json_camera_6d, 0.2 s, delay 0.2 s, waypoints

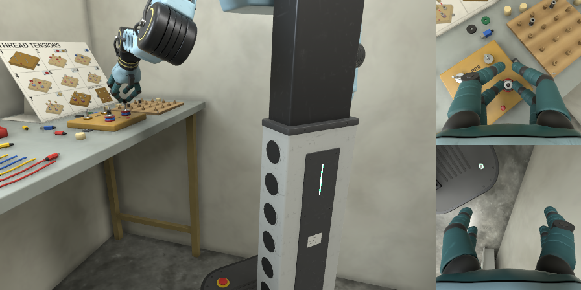R 363 191 1155, -7 86 50, 0 -50 87, 112, tips 19 -66 131, 19 66 131, -19 66 131, -19 -66 131. L -317 -169 987, -35 56 75, 83 -19 53, 9, tips 19 13 131, 19 -13 131, -19 -13 131, -19 13 131. Base. Camera 1076, -1 -95 -31
{"right": {"position": [0.363, 0.191, 1.155], "rotation": [-0.997, -0.063, -0.031, 0.005, -0.501, 0.865], "gripper": 0.112, "thumb": [0.019, -0.066, 0.131], "index": [0.019, 0.066, 0.131], "middle": [-0.019, 0.066, 0.131], "ring": [-0.019, -0.066, 0.131]}, "left": {"position": [-0.317, -0.169, 0.987], "rotation": [-0.438, -0.806, 0.399, 0.827, -0.187, 0.530], "gripper": 0.009, "thumb": [0.019, 0.013, 0.131], "index": [0.019, -0.013, 0.131], "middle": [-0.019, -0.013, 0.131], "ring": [-0.019, 0.013, 0.131]}, "base": [0.000, 0.000, 0.000]}

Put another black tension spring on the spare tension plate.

{"right": {"position": [0.363, 0.191, 1.155], "rotation": [-0.997, -0.075, -0.034, 0.008, -0.497, 0.868], "gripper": 0.112, "thumb": [0.019, -0.066, 0.131], "index": [0.019, 0.066, 0.131], "middle": [-0.019, 0.066, 0.131], "ring": [-0.019, -0.066, 0.131]}, "left": {"position": [-0.317, -0.155, 0.991], "rotation": [-0.430, -0.806, 0.407, 0.833, -0.180, 0.524], "gripper": 0.009, "thumb": [0.019, 0.013, 0.131], "index": [0.019, -0.013, 0.132], "middle": [-0.019, -0.006, 0.129], "ring": [-0.019, 0.007, 0.129]}, "base": [0.000, 0.000, -0.001]}
